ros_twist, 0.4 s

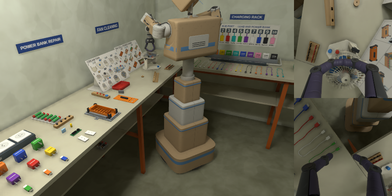R 310 -280 1047, 0 0 -100, 1 100 0, 52, tips 0 -35 146, 0 34 147. L 490 134 1048, 0 0 -100, 47 88 0, 0, tips 0 6 128, 0 -4 129. Base. Camera -1416 1046 1587, 81 -36 -46, -43 -90 -4

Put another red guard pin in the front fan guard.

right_twist: {linear: {x: 0.000, y: 0.002, z: 0.000}, angular: {x: 0.00, y: 0.00, z: 0.00}}
right_gripper: {position: 0.052}
right_thumb: {thumb_x: 0.000, thumb_y: 0.000, thumb_z: 0.000}
right_index: {index_x: 0.000, index_y: 0.000, index_z: 0.000}
left_twist: {linear: {x: 0.047, y: 0.088, z: -0.074}, angular: {x: -0.02, y: 0.00, z: -1.03}}
left_gripper: {position: 0.000}
left_thumb: {thumb_x: 0.000, thumb_y: 0.027, thumb_z: 0.021}
left_index: {index_x: 0.000, index_y: -0.035, index_z: 0.033}
cmd_vel: {linear: {x: 0.000, y: 0.000}, angular: {z: 0.000}}
